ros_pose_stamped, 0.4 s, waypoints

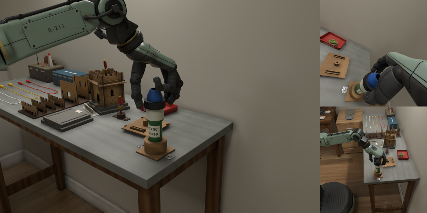R 600 -139 157, 0 0 -100, 92 -39 0, 66, tips 20 14 149, 30 99 150, 8 99 150, -13 48 79. Base. Camera 34 -608 405, 74 58 -34, 62 -79 -1
pose: {position: {x: 0.6004, y: -0.1389, z: 0.1572}, orientation: {x: -0.834, y: -0.552, z: 0.003, w: 0.000}}
gripper: {position: 0.0661}
thumb: {thumb_x: 0.0198, thumb_y: 0.0138, thumb_z: 0.1485}
index: {index_x: 0.0303, index_y: 0.0989, index_z: 0.1499}
middle: {middle_x: 0.0082, middle_y: 0.0991, middle_z: 0.1497}
ring: {ring_x: -0.0134, ring_y: 0.0484, ring_z: 0.0794}
base: {forward: 0.0000, left: 0.0000, turn_left: 0.000}

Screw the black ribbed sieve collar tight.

pose: {position: {x: 0.6007, y: -0.1388, z: 0.1575}, orientation: {x: -0.685, y: -0.728, z: -0.001, w: -0.003}}
gripper: {position: 0.0673}
thumb: {thumb_x: 0.0198, thumb_y: 0.0139, thumb_z: 0.1485}
index: {index_x: 0.0303, index_y: 0.0988, index_z: 0.1499}
middle: {middle_x: 0.0083, middle_y: 0.0995, middle_z: 0.1497}
ring: {ring_x: -0.0130, ring_y: 0.0490, ring_z: 0.0792}
base: {forward: 0.0004, left: 0.0000, turn_left: 0.000}
